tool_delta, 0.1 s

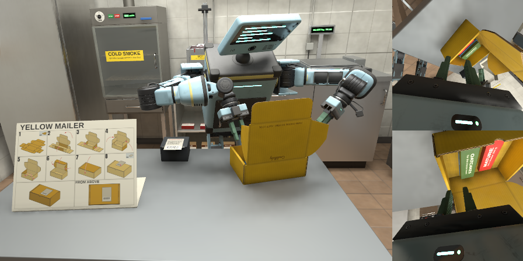R 159 434 1005, 26 82 -51, 94 -10 31, 25. L 470 421 1041, -63 76 -13, -55 -56 -62, 34. Base. Camera 583, -1 37 93, 100 4 0

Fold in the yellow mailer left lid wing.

R504486507482518510496 L511501472501499472500 B500500500
